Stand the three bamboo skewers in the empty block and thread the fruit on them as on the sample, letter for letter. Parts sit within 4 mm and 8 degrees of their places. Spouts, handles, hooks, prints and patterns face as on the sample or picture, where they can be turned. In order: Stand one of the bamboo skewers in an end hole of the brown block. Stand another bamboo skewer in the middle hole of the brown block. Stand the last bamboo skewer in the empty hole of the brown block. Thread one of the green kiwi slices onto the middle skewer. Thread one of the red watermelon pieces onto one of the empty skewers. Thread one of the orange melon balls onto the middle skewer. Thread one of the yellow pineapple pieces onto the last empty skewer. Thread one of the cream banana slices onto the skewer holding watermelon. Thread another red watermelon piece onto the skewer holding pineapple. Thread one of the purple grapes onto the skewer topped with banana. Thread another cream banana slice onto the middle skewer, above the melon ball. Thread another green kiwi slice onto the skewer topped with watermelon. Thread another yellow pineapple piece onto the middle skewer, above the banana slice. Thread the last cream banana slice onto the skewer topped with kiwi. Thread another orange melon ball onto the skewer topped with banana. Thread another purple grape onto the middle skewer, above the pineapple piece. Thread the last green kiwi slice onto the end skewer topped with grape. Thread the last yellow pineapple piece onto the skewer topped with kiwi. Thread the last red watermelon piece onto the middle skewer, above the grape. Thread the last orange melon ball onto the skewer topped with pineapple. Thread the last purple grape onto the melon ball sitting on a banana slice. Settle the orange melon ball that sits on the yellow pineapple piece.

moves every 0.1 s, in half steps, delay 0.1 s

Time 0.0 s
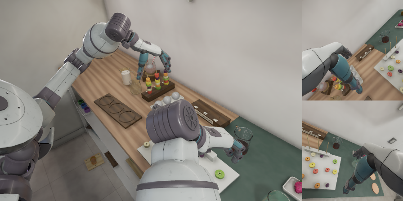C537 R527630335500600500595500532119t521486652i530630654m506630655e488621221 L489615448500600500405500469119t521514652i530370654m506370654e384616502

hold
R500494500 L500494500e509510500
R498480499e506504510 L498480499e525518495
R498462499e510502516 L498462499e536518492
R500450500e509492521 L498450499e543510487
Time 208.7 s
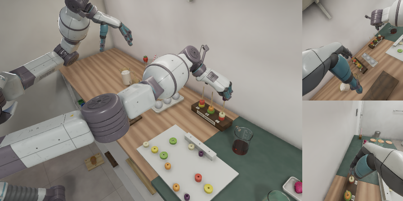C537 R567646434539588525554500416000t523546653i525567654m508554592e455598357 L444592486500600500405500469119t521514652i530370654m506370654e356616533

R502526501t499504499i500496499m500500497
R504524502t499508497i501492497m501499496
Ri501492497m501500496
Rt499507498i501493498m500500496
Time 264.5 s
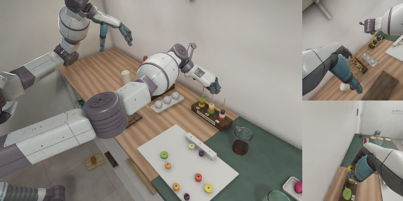C537 R557648449541588525554499416013t523533653i523578654m509556579e452602365 L444593486500600500405500469119t521514652i530370654m506370654e356616533

R500510500
R500510500
hold
R502510501
hold
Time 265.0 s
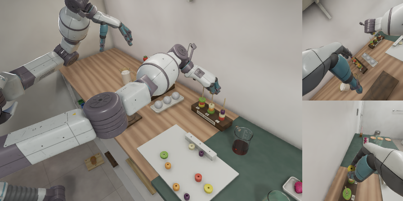C537 R557648448541588525554499416013t523533653i523578654m509556579e452602365 L444592486500600500405500469119t521514652i530370654m506370654e356616533

hold
hold
R500508500
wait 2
R502510501
R502512501
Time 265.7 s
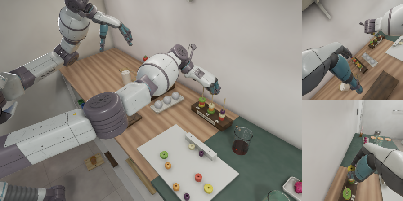C537 R557648449541588525554499416013t523533653i523578654m509556579e452602365 L444592486500600500405500469119t522514652i530370654m506370654e356616533

R500512500
R500514500
hold
hold
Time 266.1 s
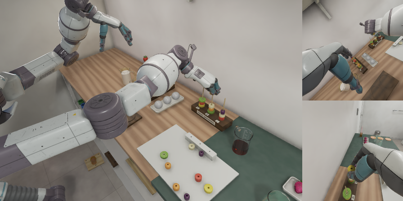C537 R557649448541588525554499416013t523533653i523578654m509556579e452603365 L444592486500600500405500469119t521514652i530370654m506370654e356616533

hold
R502506501t501514497i502488497
R502500501t501500500i500499500
R502498501t500499500i500501500
R502496501
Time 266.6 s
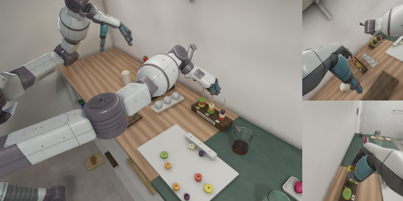C537 R558649449540588525554499416014t523532653i523579655m509556579e452603365 L445593486500600500405500469119t521514652i530370654m506370654e356616533

R500496500t500500499i500501500
R499494502t500499500
R497484505t500495500i499505500m500500501
R494472511t499496500i499507500m500499506
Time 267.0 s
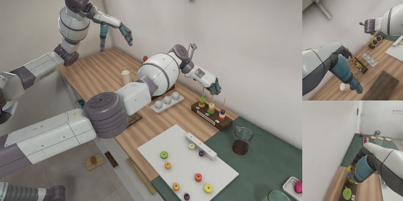C537 R558648449540588525554499416017t523531653i523580655m509556579e452602366 L445593486500600500405500469119t521514652i530370654m506370654e356616533

R495476509t499498500i499506500m500498509
Rm500498509
Rt499501500m500500507
Rm500500503
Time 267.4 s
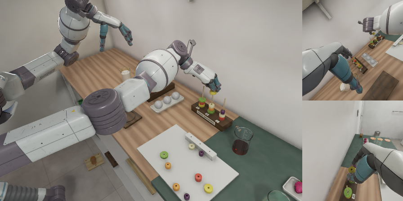C537 R557644450540588525554499416022t522528653i522587655m509554587e451600367 L444593486500600500405500469119t521514652i530370654m506370654e356616533

Rm499500503
hold
Rt500503500i501496500m500500502
R501498498t500507500i501493500
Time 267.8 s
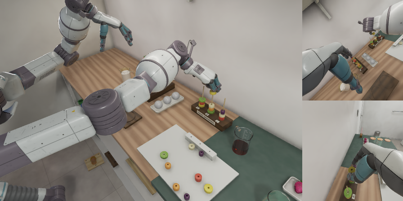C537 R557645450540588525554499416022t522528653i522587655m508554592e451600367 L445593486500600500405500469119t521514652i530370654m506370654e356616533

Rt500510500i501490500
Rt500511500i501489500
R501502498t500509500i501495500
R500506500t500503500i501495500
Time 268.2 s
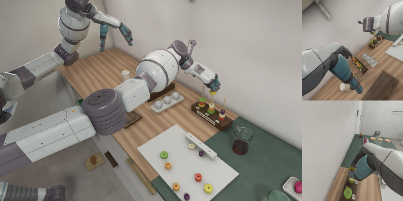C537 R557644450540588525554499416006t522539653i524576655m509554593e451600367 L445593486500600500405500469119t522514652i530370654m506370654e356616533

R500510500t500503500i500498500
R500516500t500504498i500493498m500500499
R501520498t499500500i500499500m500501500
R500522500t500502500i500498500
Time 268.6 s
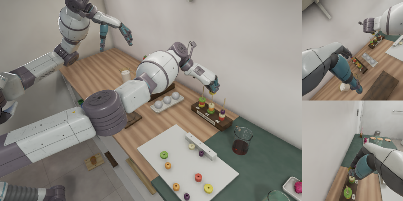C537 R557647450540588525554499416000t522543653i524572654m509554592e452601367 L445593486500600500405500469119t521514652i530370654m506370654e356616533

R500520500t500508498i501492498m500500498
Rt500515496i502486495m500499496
R504518502t500514495
Rt500511497i502490497m500500496
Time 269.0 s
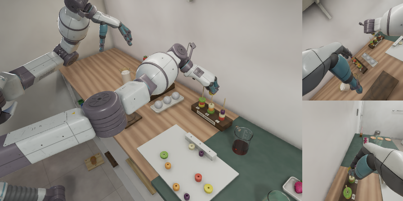C537 R557648449541588525554499416000t523543653i524571654m509554590e452602366 L444592485500600500405500469119t521514652i530370654m506370654e356616533

Rt500508498i501494498m500500496
R502520501t499505499i500497499m500500496
R501534498t499503499i500498499m500500496
R501554498t499502499i500499499
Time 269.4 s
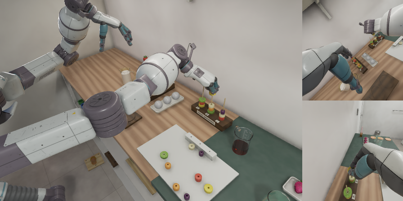C537 R557649450541588525554499416000t523543653i524571654m509554585e452602366 L444592486500600500405500469119t521514652i530370654m506370654e356616533

R502574496t499501500m500501500
R502580496t498503499i500498499
R500574496t499507498i501494499
R500560496t499512496i501489497m500500499
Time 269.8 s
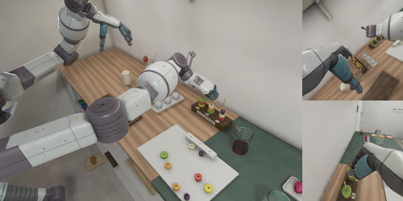C537 R557659449541588525555499416000t524542653i525571654m509555584e453607365 L444592486500600500405500469119t522514652i530370654m506370654e356616533

R502546496t499515495i502486495m500500497
R503532499t499513496i502488496m500500496
R502524501t499511497i502490497
Rt498510497i501492497m500501497
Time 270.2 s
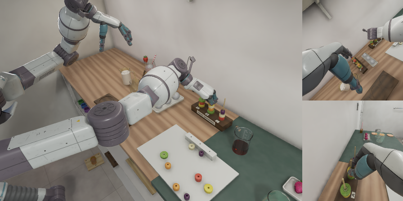C537 R556664448541588525554499416000t524543653i525571654m509555581e453610364 L444592485500600500405500469119t521514652i530370654m506370654e356616533

Rt498509497
Rt498507498i500494498
R503518499t498505498i500496498m500500501
R502510501t498498500i500503500m500500502
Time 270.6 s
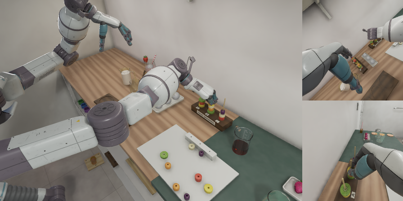C537 R556664448541588526554499416000t524543653i524571654m509556579e453610364 L444592485500600500405500469119t521514652i530370654m506370654e356616533

R502502501t497490500i498512500m500500507
R502496501499500502500t497488501i498515501m500499508
R502484501t497487501i498514501
R499464502i499506500
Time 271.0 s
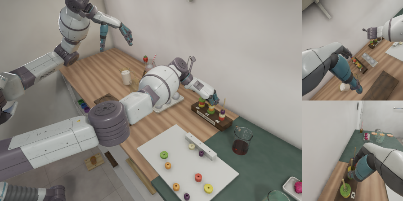C537 R557664448540588525554499416015t522534653i523583655m509555586e453610364 L445593486500600500405500469119t521514652i530370654m506370654e356616533

R497436501t500498500i500501500m500500503
R497410496
R486418479m499500503
R462458451500498500500m499500503
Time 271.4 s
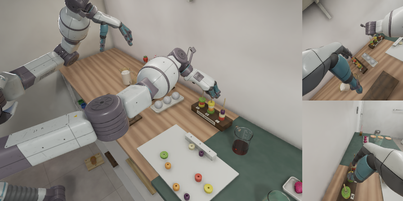C537 R556650448540588525554499416020t521530653i523586655m509555590e453604364 L445593486500600500405500469119t522514652i530370654m506370654e356616533

R447508425499496502500
R440538412m500500502
R437550413501496503500
R435556416
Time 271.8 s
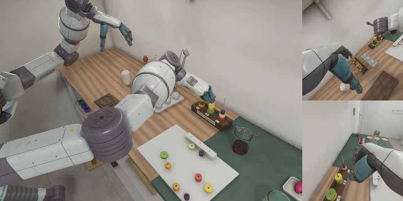C537 R546651433540588526556499417020t521530653i523586655m508555592e458600342 L445593485500600500405500469119t522514652i530370654m506370654e356616533

R435554416
R436556415498496504500
R436554415
R437556413500496504500
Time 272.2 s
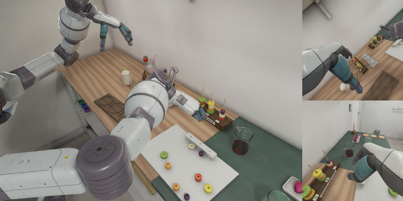C537 R533661416539588527558499419020t521530653i523586655m508555593e460604319 L445593486500600500405500469119t521514652i530370654m506370654e356616533

R436556415
R437554417
R445546428499498502500
R458536446
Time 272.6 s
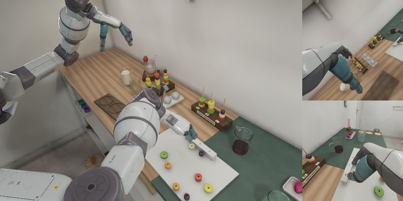C537 R520671400538588528559500419020t521530653i523586655m508555593e458608299 L445593486500600500405500469119t521514652i530370654m506370654e356616533

R474524468499498502500
R489512487
hold
hold
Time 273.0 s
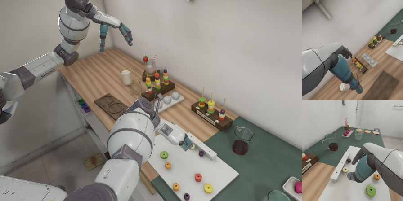C537 R515675394538588528560500420020t521530653i523586655m508555593e456610290 L445593486500600500405500469119t521514652i530370654m506370654e356616533

hold
R514506503
R527514509
R537526515499500502500
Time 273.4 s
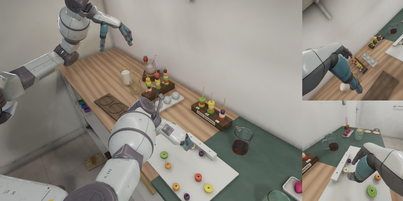C537 R517676394537588528560500420020t521530653i523586655m508555593e456610291 L444592486500600500405500469119t521514652i530370654m506370654e356616533

R537530515
R528532510
R515532506
R504530502
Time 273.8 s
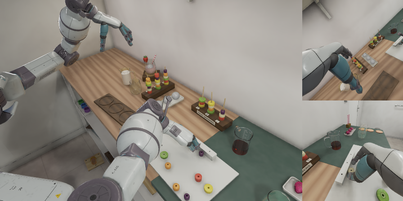C537 R523682397536589527560500420020t521530653i523586655m508555593e457613295 L445593486500600500405500469119t521514652i530370654m506370654e356616533

R500526500
hold
R500506500
hold
